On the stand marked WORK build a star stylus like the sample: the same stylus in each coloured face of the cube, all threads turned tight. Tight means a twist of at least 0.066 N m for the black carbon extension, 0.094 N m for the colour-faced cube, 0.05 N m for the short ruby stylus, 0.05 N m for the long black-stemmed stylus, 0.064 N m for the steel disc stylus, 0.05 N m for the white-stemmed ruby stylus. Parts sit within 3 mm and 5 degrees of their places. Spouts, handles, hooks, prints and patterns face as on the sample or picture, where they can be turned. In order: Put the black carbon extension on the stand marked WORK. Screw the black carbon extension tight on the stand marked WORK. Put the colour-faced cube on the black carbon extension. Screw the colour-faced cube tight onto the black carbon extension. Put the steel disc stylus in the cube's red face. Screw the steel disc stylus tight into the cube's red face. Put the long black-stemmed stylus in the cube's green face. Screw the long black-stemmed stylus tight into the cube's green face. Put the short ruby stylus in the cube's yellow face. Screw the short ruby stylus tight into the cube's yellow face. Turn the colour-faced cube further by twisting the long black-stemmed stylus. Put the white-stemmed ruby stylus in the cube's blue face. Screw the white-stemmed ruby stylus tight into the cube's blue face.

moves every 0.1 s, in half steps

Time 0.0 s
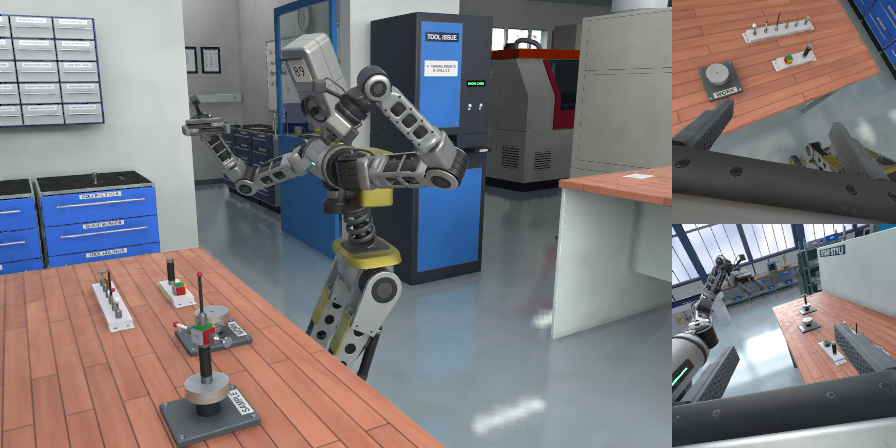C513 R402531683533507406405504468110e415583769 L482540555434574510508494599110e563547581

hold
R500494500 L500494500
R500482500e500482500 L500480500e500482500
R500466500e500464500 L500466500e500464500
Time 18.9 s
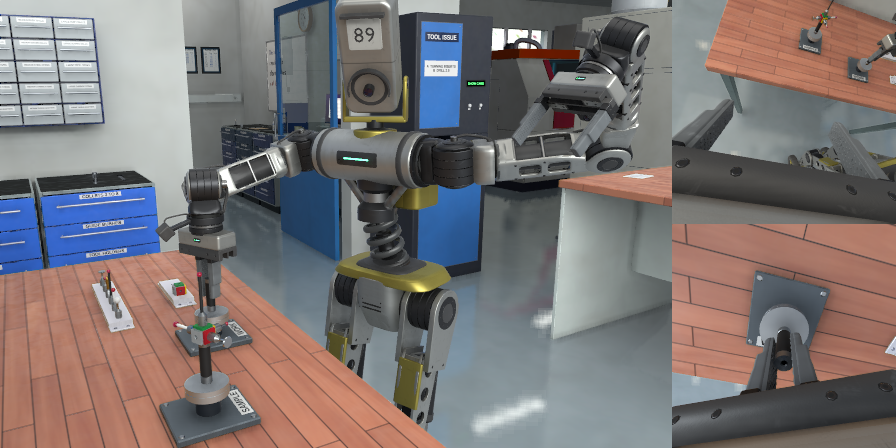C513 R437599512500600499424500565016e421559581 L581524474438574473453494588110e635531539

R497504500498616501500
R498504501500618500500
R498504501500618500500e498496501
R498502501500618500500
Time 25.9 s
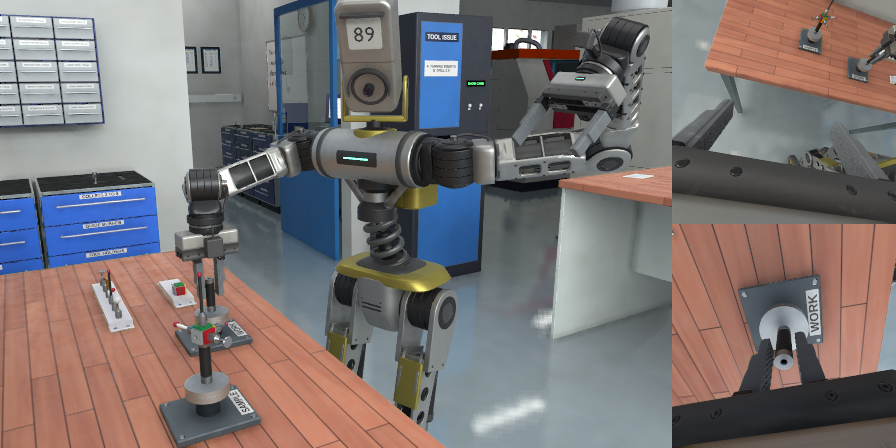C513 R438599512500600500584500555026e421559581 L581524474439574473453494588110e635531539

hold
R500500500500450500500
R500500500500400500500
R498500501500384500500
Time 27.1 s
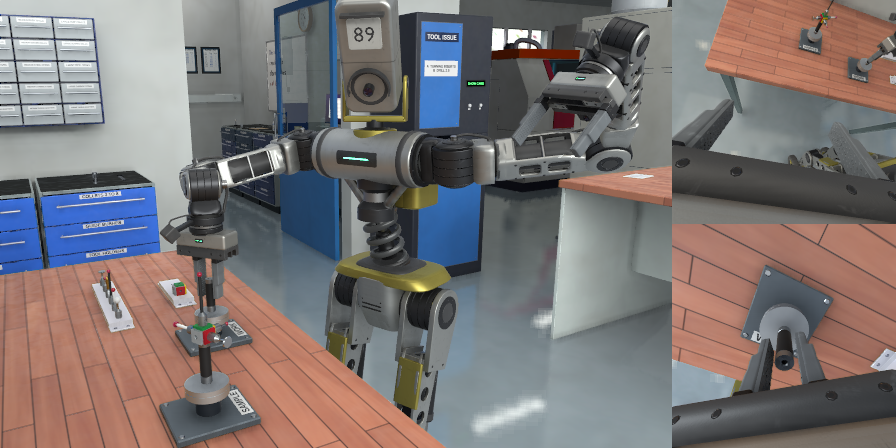C513 R438599512500600500404500528026e419553582 L581524474439574473453494588110e635531539

R500500500500384500500
R500500500500384500500
R500500500500384500500
R500500500500382500500
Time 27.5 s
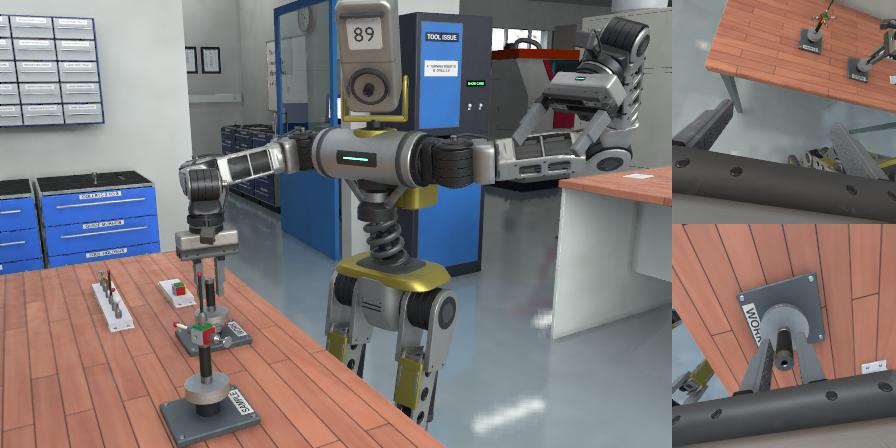C513 R438599512500600500417500444026e419551582 L581524474439574473453494588110e635531539

R500500500500382500500
R500500500500384500500
R500500500500384500500
R500500500502382499500
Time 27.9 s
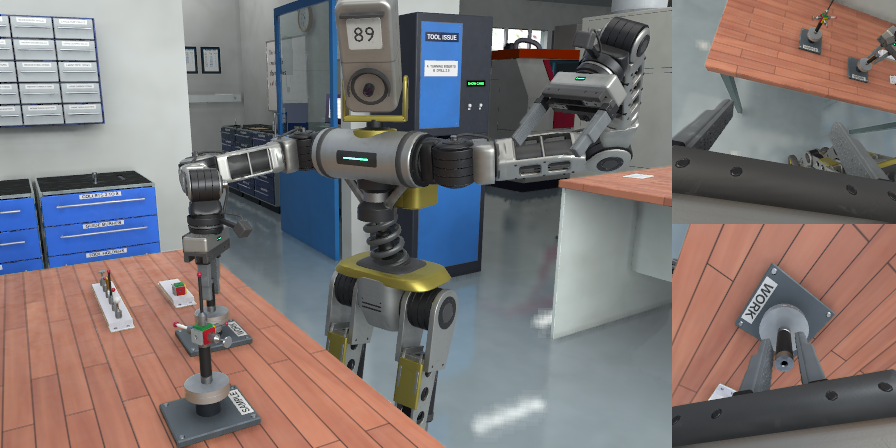C513 R438599512500600500492500400026e419549582 L581524474439574473453494588110e635531539

R500500500502388499500
R500500500500414500500
R500500500500444500486
R500500500500470500500
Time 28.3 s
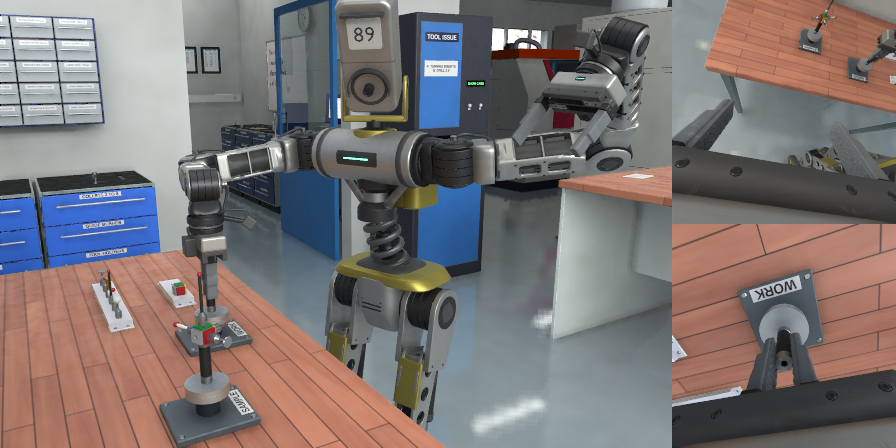C513 R438599513500600500548500412016e419548582 L581524474439574473453494588110e635531539

hold
hold
R500500500500550500500
R500500500500600500500
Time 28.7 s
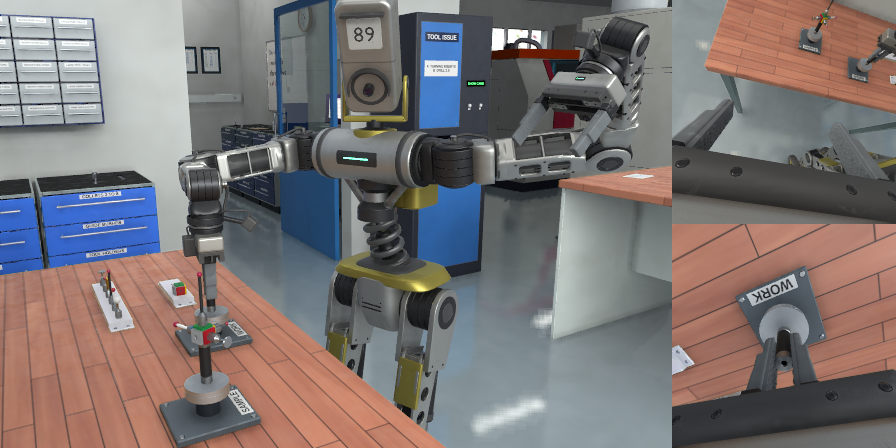C513 R438599512500600500525500403016e418548582 L581524474439574473453494588110e635531539

R500500500500616500500
R500500500500616500500
R500500500500616500500e501512502
R500500500500618500500
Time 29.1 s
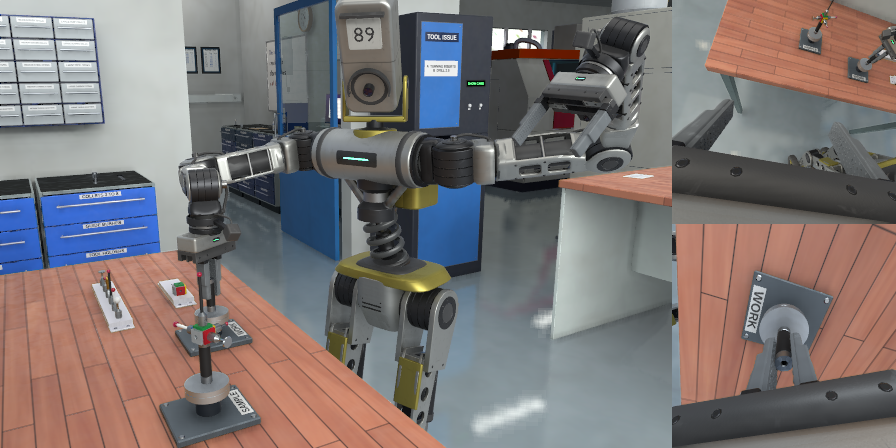C513 R438599512500600500441500419016e419550582 L581524474439574473453494588110e635531539

R500500500500618500500
R500500500500616500500
R500500500500616500500
R500500500500618500500
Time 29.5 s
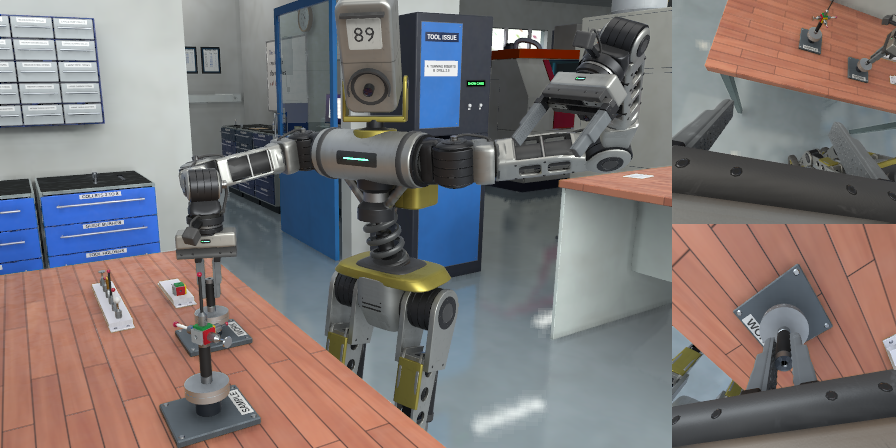C513 R438599512500600500400500496016e419551582 L581524474439574473453494588110e635531539

R500500500500618500500
R500500500500616500500
R500500500500616500500e504516499
R500500500500616500500
